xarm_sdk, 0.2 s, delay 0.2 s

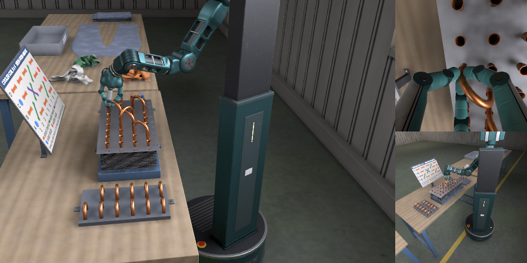R 175 526 168, 17 10 -98, -88 -43 -20, 8, tips 0 -11 152, 11 6 152, -11 7 153. Base. Camera -1284 1243 869, 68 -57 -46, -62 -78 3
arm.set_servo_cartesian([175.4, 526.5, 167.8, -168.5, 0.9, -63.9])
arm.set_gripper_position(47)
arm.move_thumb(0.0, -11.0, 152.2)
arm.move_index(11.2, 6.5, 152.2)
arm.move_middle(-11.3, 6.5, 152.6)
base.move(0.0, 0.0, 0.0)

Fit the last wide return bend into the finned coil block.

arm.set_servo_cartesian([175.5, 526.6, 166.3, -168.6, 0.8, -63.8])
arm.set_gripper_position(85)
arm.move_thumb(0.0, -15.2, 151.3)
arm.move_index(13.7, 7.8, 151.3)
arm.move_middle(-13.8, 7.8, 151.7)
